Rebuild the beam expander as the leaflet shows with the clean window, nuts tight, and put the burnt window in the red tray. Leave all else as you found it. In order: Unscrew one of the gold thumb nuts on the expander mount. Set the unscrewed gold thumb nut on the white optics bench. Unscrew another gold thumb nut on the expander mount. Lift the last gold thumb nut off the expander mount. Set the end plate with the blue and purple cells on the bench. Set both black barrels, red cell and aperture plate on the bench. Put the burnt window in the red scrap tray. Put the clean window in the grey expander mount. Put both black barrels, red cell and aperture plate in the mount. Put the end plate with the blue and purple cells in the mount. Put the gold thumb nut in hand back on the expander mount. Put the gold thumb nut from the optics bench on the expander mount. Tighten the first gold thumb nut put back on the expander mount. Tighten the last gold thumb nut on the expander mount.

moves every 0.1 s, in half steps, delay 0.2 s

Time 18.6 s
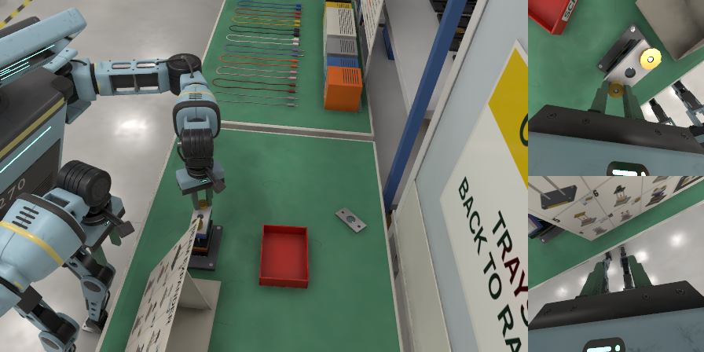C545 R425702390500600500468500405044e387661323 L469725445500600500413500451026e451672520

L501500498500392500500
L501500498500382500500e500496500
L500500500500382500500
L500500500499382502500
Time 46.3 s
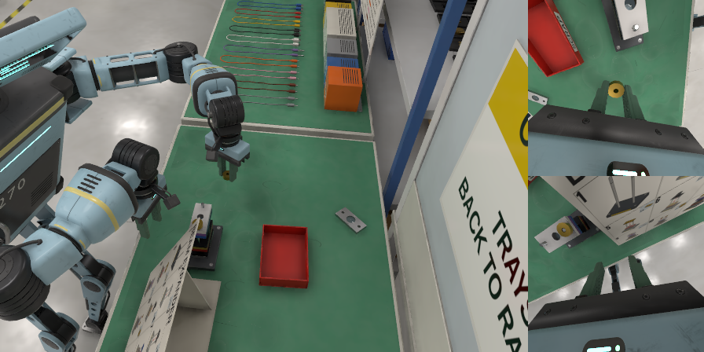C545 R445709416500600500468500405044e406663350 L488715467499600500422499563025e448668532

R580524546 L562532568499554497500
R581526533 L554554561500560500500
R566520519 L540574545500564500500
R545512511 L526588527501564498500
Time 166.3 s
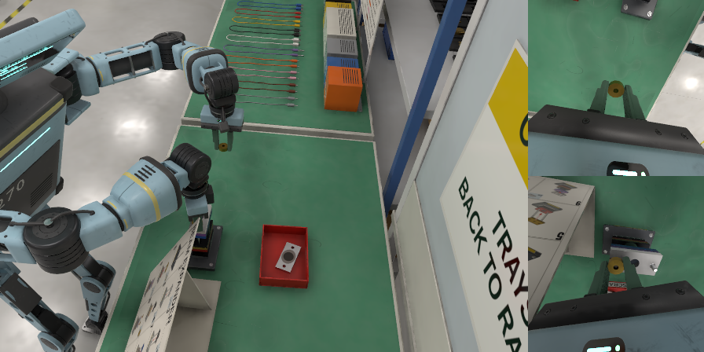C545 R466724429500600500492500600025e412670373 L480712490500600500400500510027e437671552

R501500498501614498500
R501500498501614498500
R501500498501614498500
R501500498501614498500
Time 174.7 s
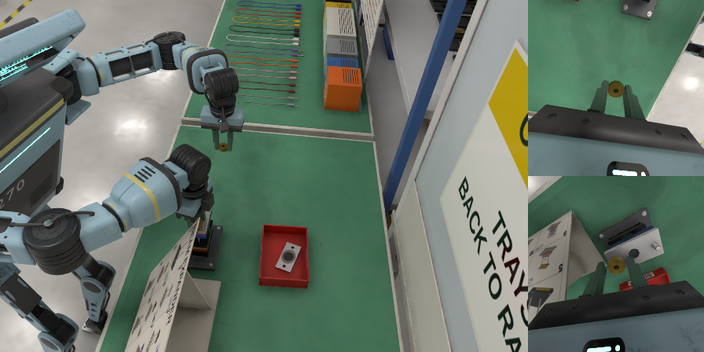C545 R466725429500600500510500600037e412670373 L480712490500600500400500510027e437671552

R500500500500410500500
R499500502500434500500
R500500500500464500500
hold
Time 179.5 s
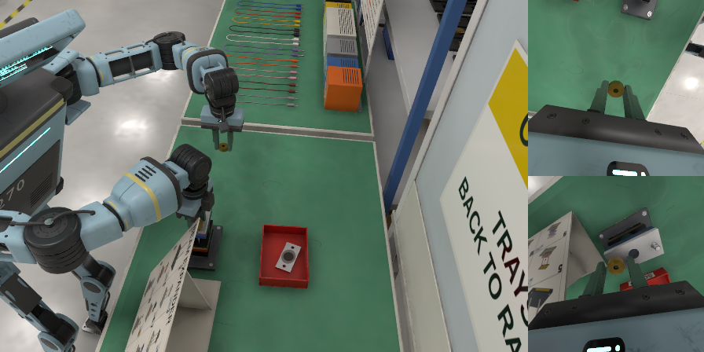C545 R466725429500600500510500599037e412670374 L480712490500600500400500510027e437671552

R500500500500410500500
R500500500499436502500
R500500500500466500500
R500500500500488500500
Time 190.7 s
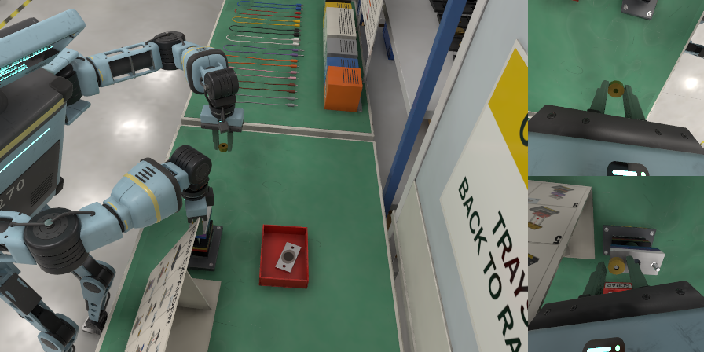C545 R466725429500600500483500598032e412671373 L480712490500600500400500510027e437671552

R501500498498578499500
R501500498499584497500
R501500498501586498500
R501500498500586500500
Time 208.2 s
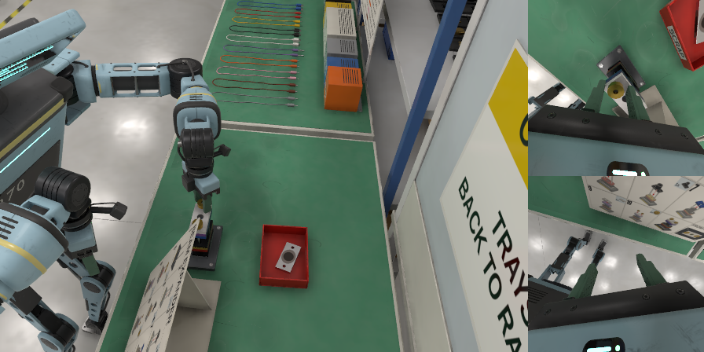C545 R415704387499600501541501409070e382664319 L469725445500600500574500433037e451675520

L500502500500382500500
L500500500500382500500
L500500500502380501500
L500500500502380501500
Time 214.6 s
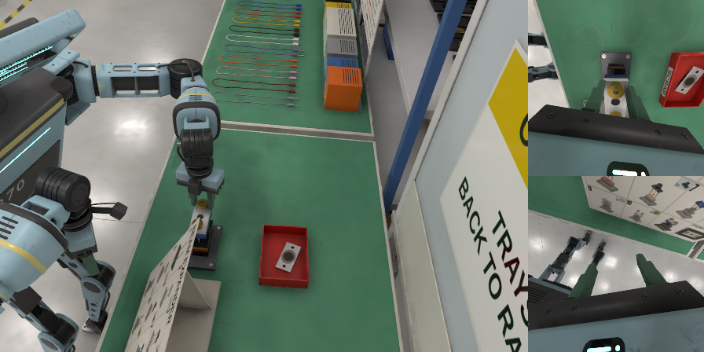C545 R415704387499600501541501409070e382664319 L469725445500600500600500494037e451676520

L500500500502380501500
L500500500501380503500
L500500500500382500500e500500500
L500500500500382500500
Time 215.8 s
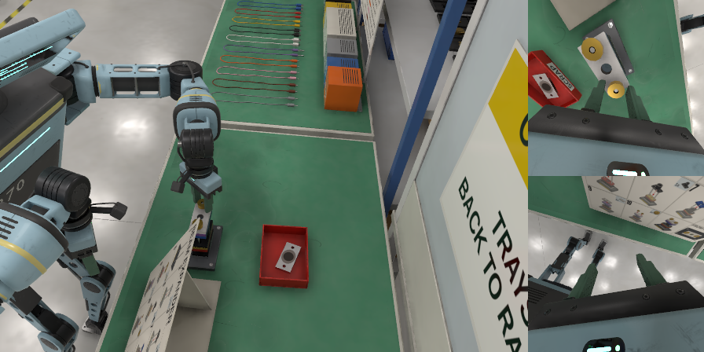C545 R415704387499600501541501409070e382664319 L469725445500600500415500552037e451677520

L500500500500464500500
L500500500500488500500
hold
hold
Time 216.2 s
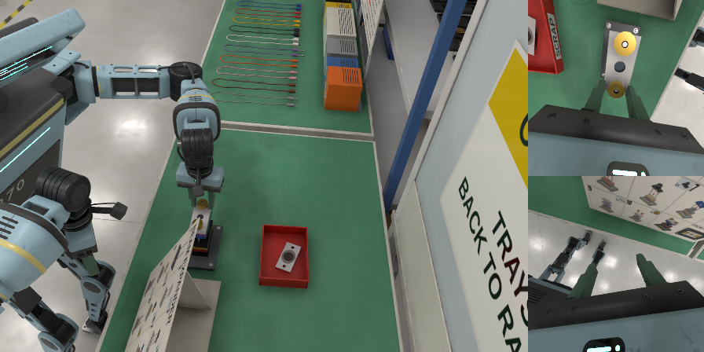C545 R415704387499600501541501409070e382664319 L469725445500600500401500513037e451678520

L500500500500526500483
L500500500500554500500
L500500500500584500500
L501500498500606500500
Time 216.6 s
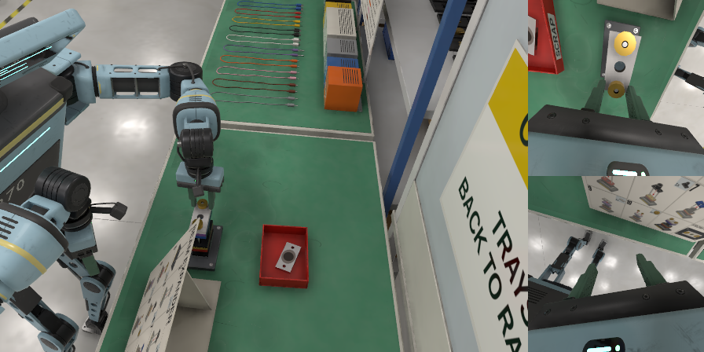C545 R415704387499600501541501409070e382664319 L469725445500600500403500525029e451678520

L500500500500616500500e501490498
L500500500500618500500
L500500500500618500500
L500500500498620499500
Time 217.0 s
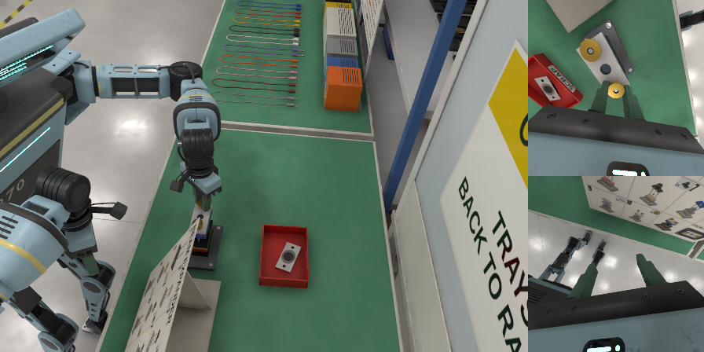C545 R415704387499600501541501409070e382664319 L469725445500600500449500586025e451677520

L500500500498620499500
L500500500498620499500
L500500500498618499500
L499500502498618499500e501492503
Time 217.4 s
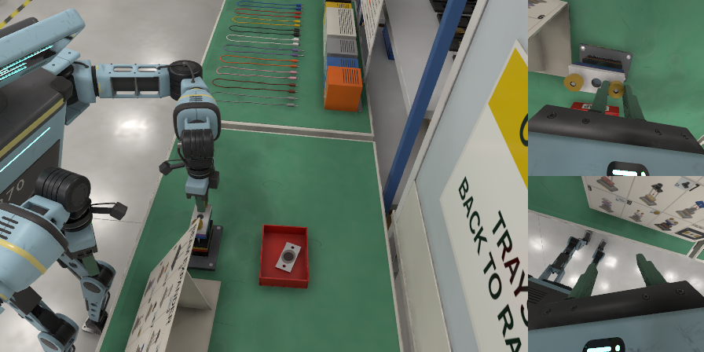C545 R415704387499600501541501409070e382664319 L469725445500600500534500594025e451677519

L499500502498620499500
L499500502500620500500
L501500503500620500500
L501500503500620500500
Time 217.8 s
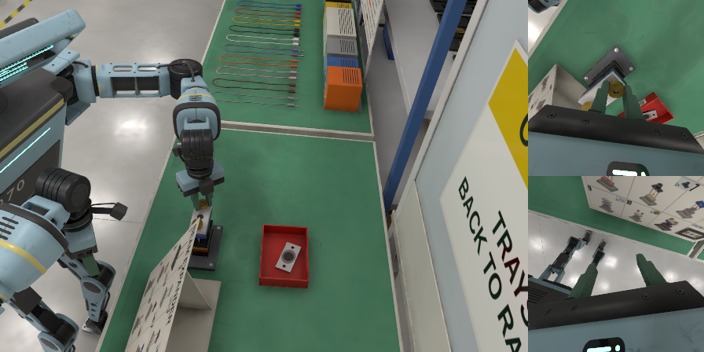C545 R415704387499600501541501409070e382664319 L469725445500600500594500533025e451676519

L501500503498618499500
L502500501498618499500e500492504
L502500501498618499500
L502500501498620499500
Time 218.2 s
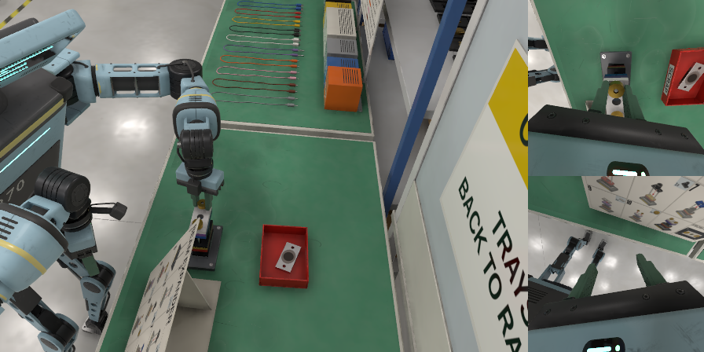C545 R415704387499600501541501409070e382664319 L469725445500600500585500448025e451675520

L502500501499620497500
L502500501499618497500
L502500501498620499500
L502500501498620499500e499492502
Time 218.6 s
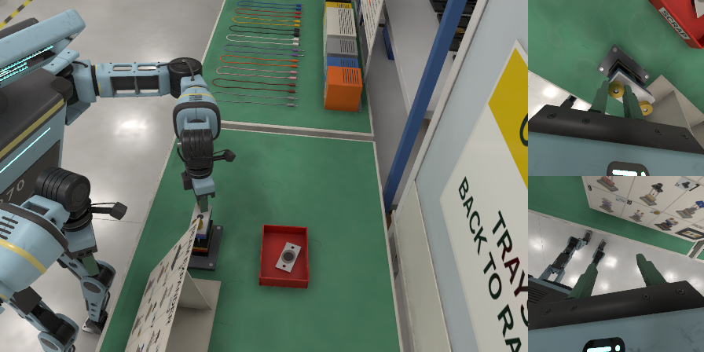C545 R415704387499600501541501409070e382664319 L469725445500600500514500401025e451675520

L503500499498618499500
L503500499498614499500
L503500499498594499500
L501500498498564499512
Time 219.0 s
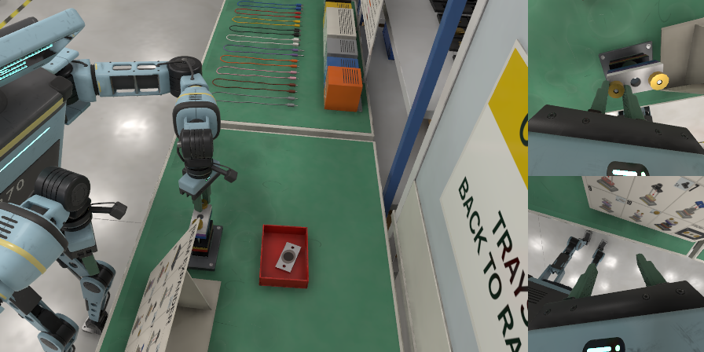C545 R415704387499600501542501409070e382664319 L469725445500600500432500427025e451674520

L501500498498516499500
L501500498500466500500
L500500500500426500500
L500500500500402500500
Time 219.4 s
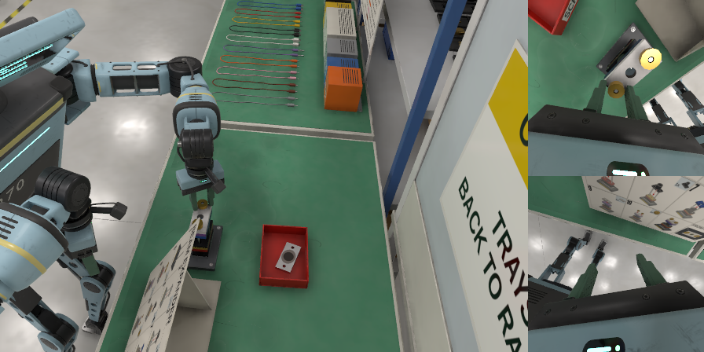C545 R415704387499600501541501409070e382664319 L469725445500600500413500451037e451674520

L499500502500392500500e501498503
L500500500500390500500
L500500500500390500500
L500500500499390502500
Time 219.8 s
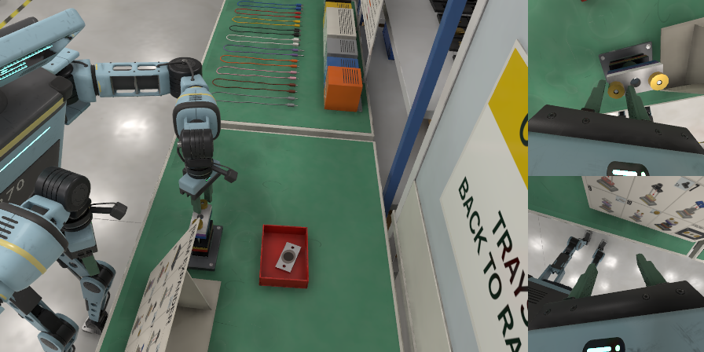C545 R415704387499600501541501409070e382664319 L469725445501600500467500406037e451674520

L500502500499388502500
L500500500502388501500e500498500
L500500500502390501500
L500498500500390500500
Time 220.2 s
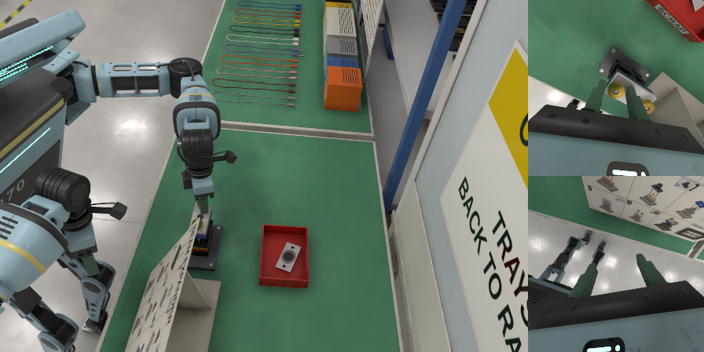C545 R415704387499600501541501409070e382664319 L469725445500600500547500412037e451675520

L500500500500390500500
L500500500500390500500
L500500500500390500500
L500500500500390500500e500498500
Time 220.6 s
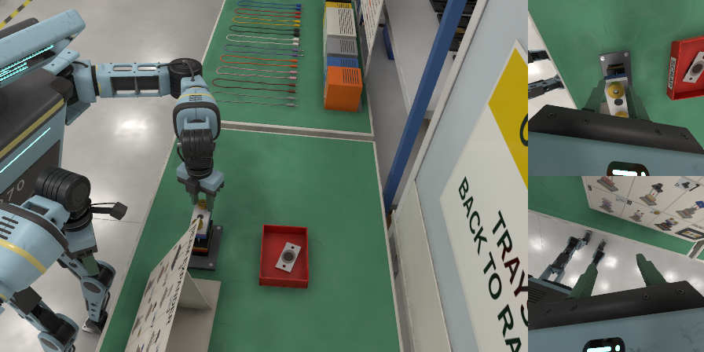C545 R415704387499600501541501409070e382664319 L469725445500600500597500474037e451676520

L500500500500388500500
L500500500500390500500
L500500500501390503500
L498500499501390503500
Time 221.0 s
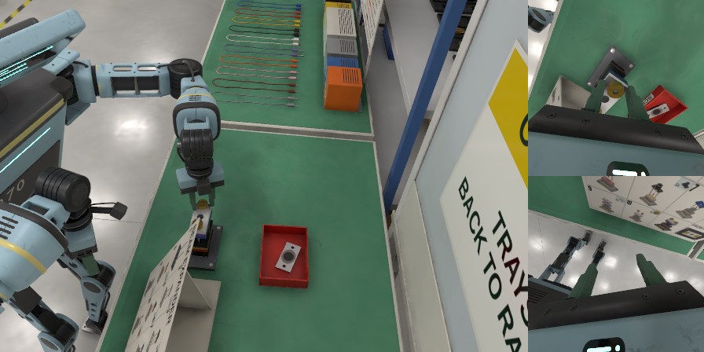C545 R415704387499600501541501409070e382664319 L469725445501600500585500553037e451676520

L498500499500388500500
L500500500501388498500e500498500
L502500501502390501500
L500500500500394500500
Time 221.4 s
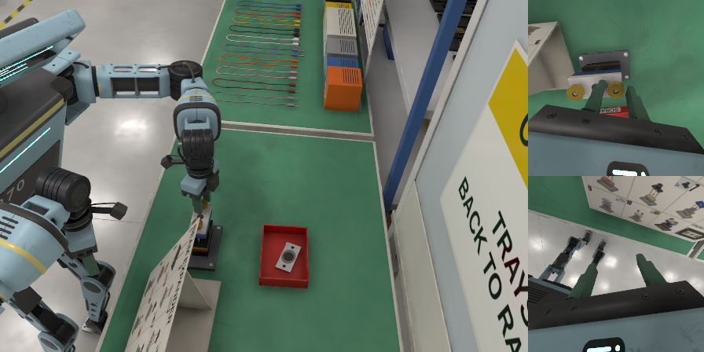C545 R415704387499600501541501409070e382664319 L469725445500600500518500598037e451677520

L498502499500412500500
L500500500500436500500
L500500500500466500500
L500500500
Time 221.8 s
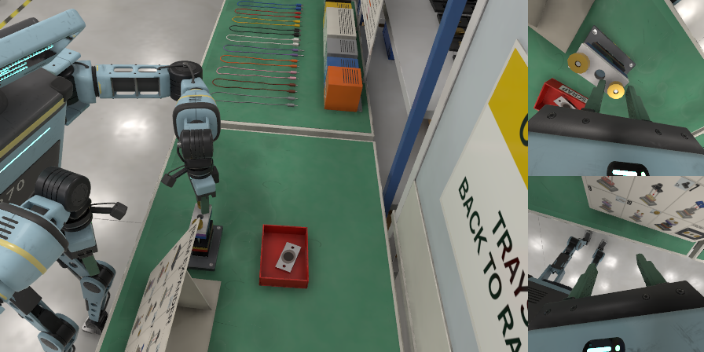C545 R415704387499600501541501409070e382664319 L469725445500600500450500587037e451678520

hold
hold
L500500500500518500478
L500500500500540500500
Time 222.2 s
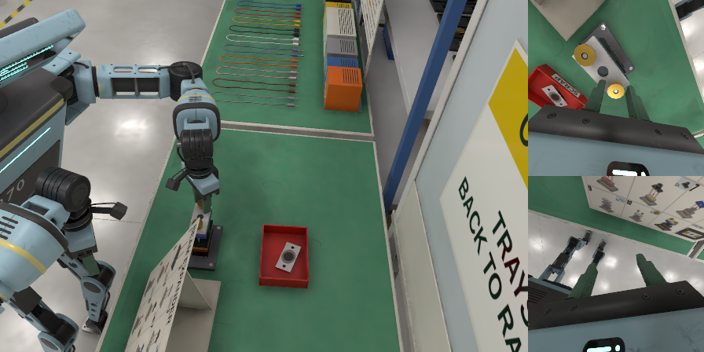C545 R415704387499600501541501409070e382664319 L469725445500600500442500582037e451678520

L500500500500562500500
L500500500500578500500e500492500
L500500500500586500500
L500500500500588500500
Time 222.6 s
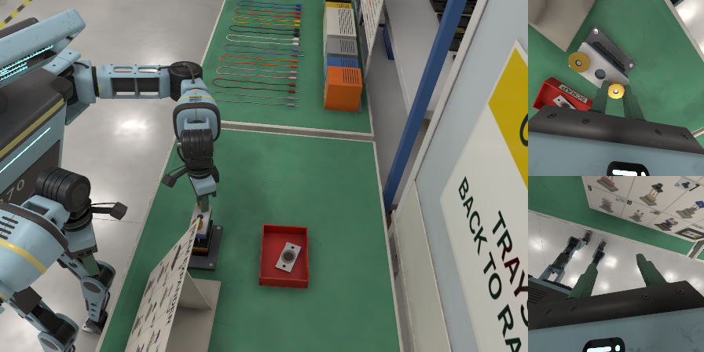C545 R415704387499600501541501409070e382664319 L469725445500600500473500596025e451677520

L500500500500588500500
L500500500500588500500
L500500500500588500500
L500500500498588499500
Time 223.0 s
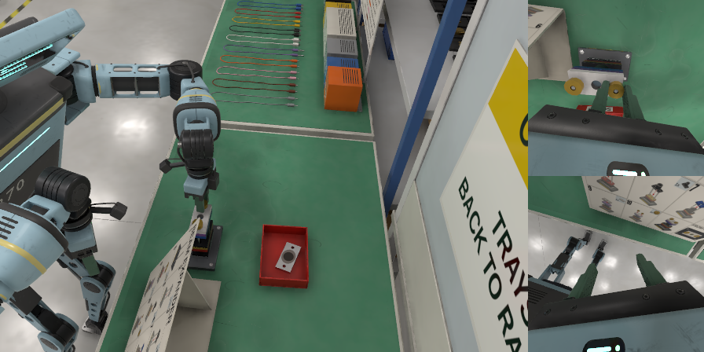C545 R415704387499600501541501409070e382664319 L469725445500600500537500593025e451677519

L500500500498588499500
L500500500498590499500e501492503
L500500500498590499500
L500500500498588499500
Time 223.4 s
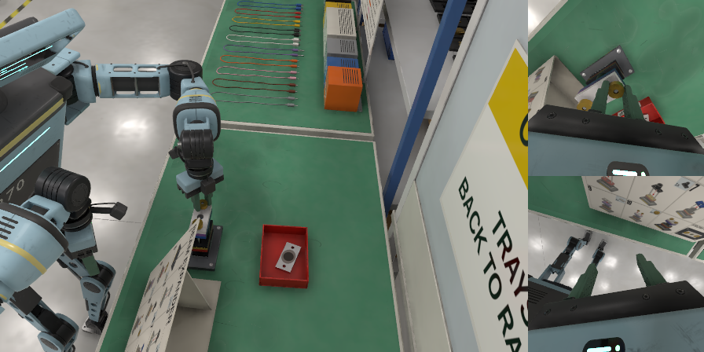C545 R415704387499600501541501409070e382664319 L469725445500600500586500551025e451676519

L500500500498588499500
L500500500498588499500
L502500501498588499500
L502500501498590499500
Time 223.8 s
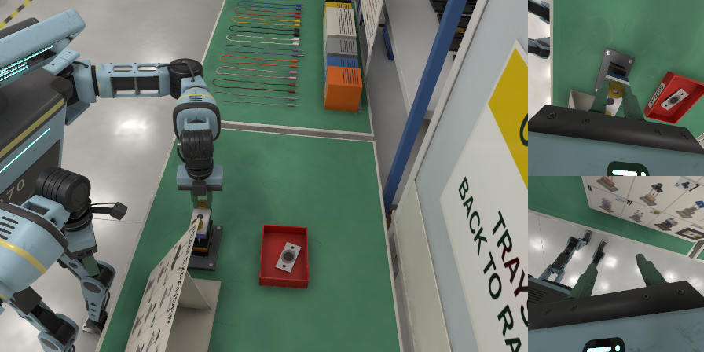C545 R415704387499600501541501409070e382664319 L469725445500600500599500487025e451676520

L502500501498590499500
L500500500498586499500e500492504
L500500500498566499500
L500500500498544499500
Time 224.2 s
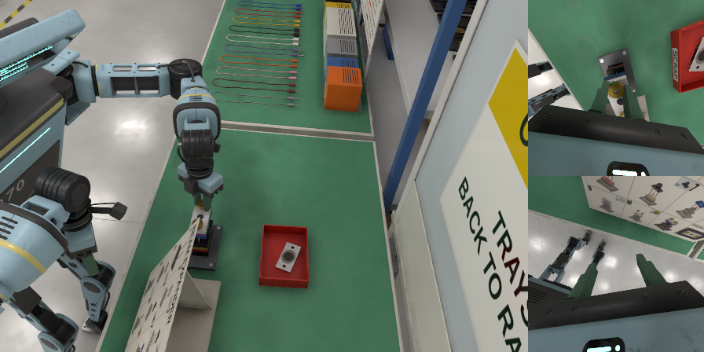C545 R415704387499600501541501409070e382664319 L469725445500600500571500430025e451675520

L502500501498534499500
L502500501498532499500
L502500501498530499500
L500500500498530499500
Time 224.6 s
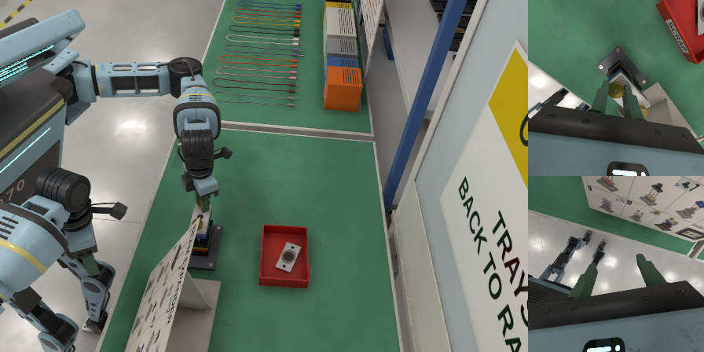C545 R415704387499600501541501409070e382664319 L469725445500600500545500411025e451675520

L500500500498532499500
L500500500500532500500
L500500500500490500500
hold
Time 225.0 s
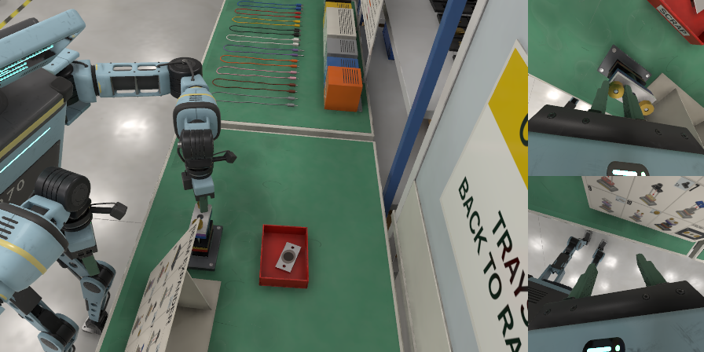C545 R415704387499600501541501409070e382664319 L469725445500600500525500403025e451675520

hold
hold
hold
L500500500500508500500
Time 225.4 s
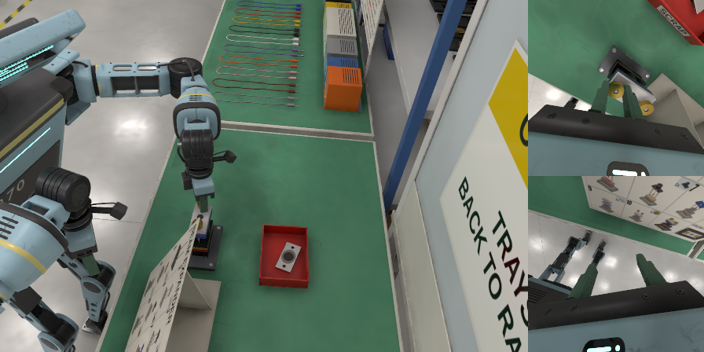C545 R415704387499600501541501409070e382664319 L469725445500600500531500405025e451675520

L500500500500518500500
L500500500500526500500
L500500500500524500500
L500500500500516500500
hold
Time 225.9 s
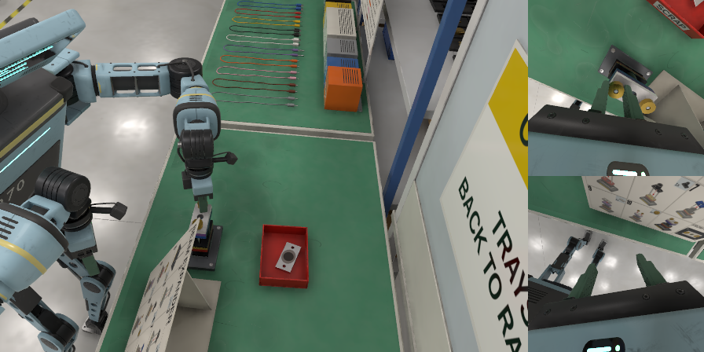C545 R415704387499600501541501409070e382664319 L469725445500600500520500402025e451675520

hold
L500500500500504500519
hold
hold
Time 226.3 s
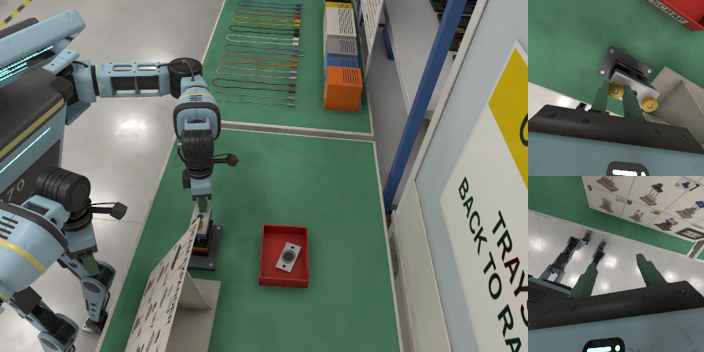C545 R415704387499600501541501409070e382664319 L469725445500600500516500401025e451675520

hold
L500496500
L500480500
L500462507500500500505
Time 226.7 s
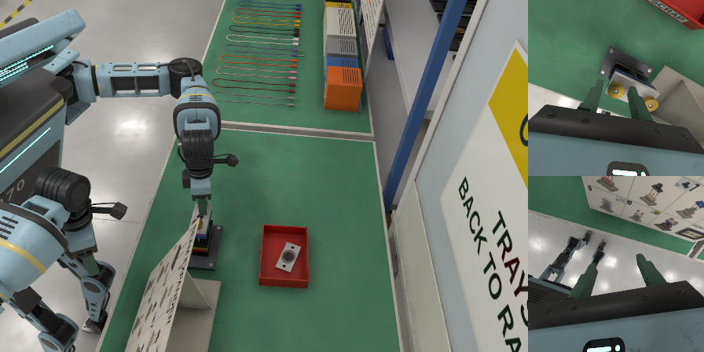C545 R415704387499600501541501409070e382664319 L469725445500600500515500401044e451675520

L500458535
L499464567500500500509
L497480590
L497492601500500500506
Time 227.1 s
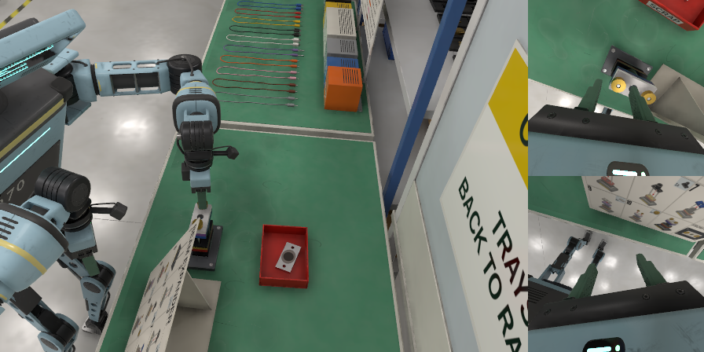C545 R415704387499600501541501409070e382664319 L469718450500600500515500401055e450671526

L498500604
L499500602500500500506e453494589
L497500601
L498498597
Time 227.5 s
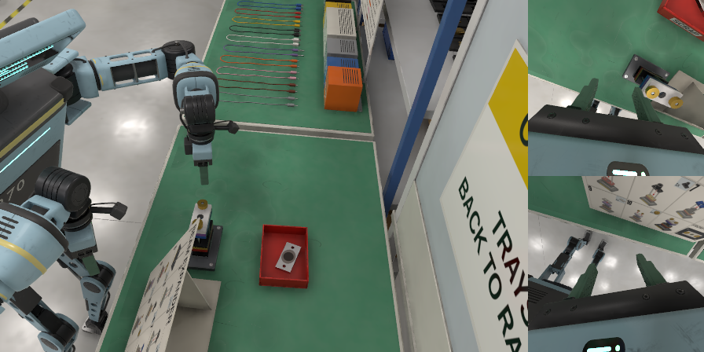C545 R415704387499600501541501409070e382664319 L468716472500600500514500401067e441671546

L498498576
L499500551
L501500526
L500500507502500501503
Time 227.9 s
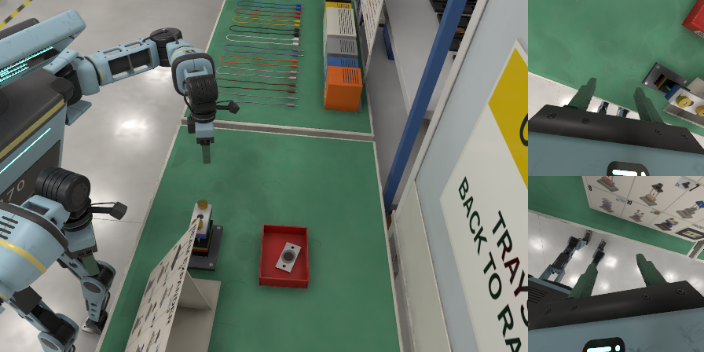C545 R415704387499600501541501409070e382664319 L467716490500600499515499401067e431671558

L500500500
hold
hold
hold
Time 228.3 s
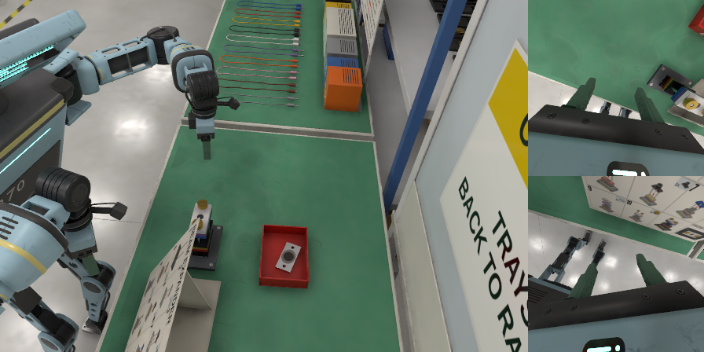C545 R415704387499600501541501409070e382664319 L467716492500600500514500401070e431671559

hold
hold
hold
hold
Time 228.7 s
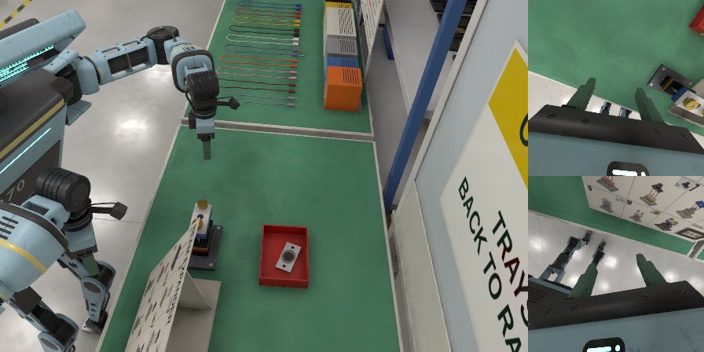C545 R415704387499600501541501409070e382664319 L467716492500600500515500401070e431671559

hold
hold
hold
hold
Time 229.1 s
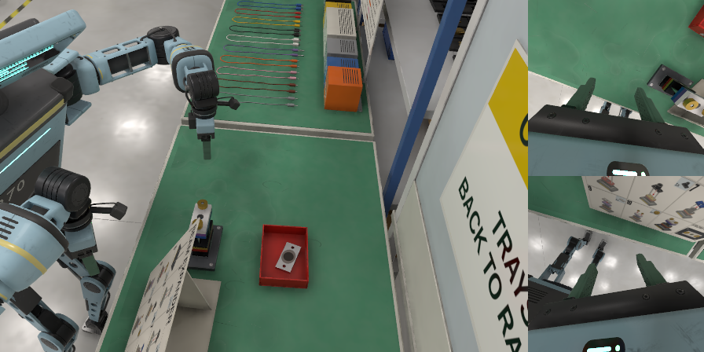C545 R415704387499600501541501409070e382664319 L467716492500600500515500401070e431671559

done
